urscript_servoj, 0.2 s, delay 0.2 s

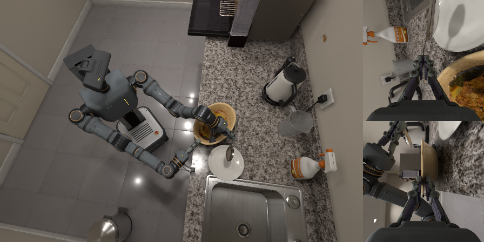R joints 74 -23 23 80 -77 9, 614 249 64, -14 99 -3, 0 -3 -100, 8. L joints 69 14 77 -8 -94 -68, 720 397 135, 71 37 -60, -45 -42 -79, 1. Torso joints 489. Camera 777 68 987, -32 19 -93, 60 80 -5
servoj([1.2944, -0.4051, 0.4052, 1.3937, -1.3404, 0.1582]) # right
rq_move(235) # right
servoj([1.1982, 0.2405, 1.3453, -0.1474, -1.6471, -1.1858]) # left
rq_move(251) # left
set_torso([0.489])

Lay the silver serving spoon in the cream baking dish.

servoj([1.2930, -0.4039, 0.4031, 1.3945, -1.3435, 0.1546]) # right
rq_move(254) # right
servoj([0.9385, 0.5753, 1.7450, 0.1070, -1.7210, -1.1307]) # left
rq_move(255) # left
